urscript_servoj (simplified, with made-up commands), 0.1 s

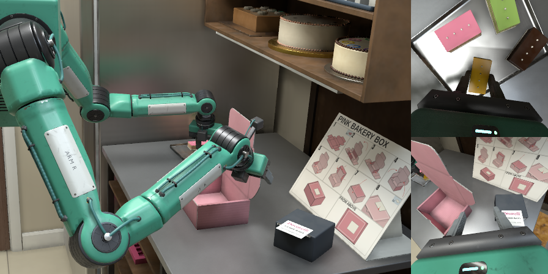R joints 21 30 -25 108 50 -62 -16, 628 -142 201, 53 56 -64, 74 -67 2, 66. L joints 26 28 -14 72 20 -87 61, 642 459 25, 12 18 -98, 85 -53 0, 42. Torso joints 836. Base. Camera 175 -1440 794, 22 91 -34, 97 -22 5
right: servoj([0.3704, 0.5153, -0.4442, 1.8764, 0.8730, -1.0894, -0.2807])
right: rq_move(102)
left: servoj([0.4544, 0.4831, -0.2420, 1.2546, 0.3450, -1.5236, 1.0699])
left: rq_move(158)
set_torso([0.836])
set_base([0.000, 0.000, 0.0000])

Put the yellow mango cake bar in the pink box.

left: servoj([0.4550, 0.4827, -0.2421, 1.2536, 0.3450, -1.5239, 1.0694])
left: rq_move(165)
set_base([0.000, 0.000, 0.0001])
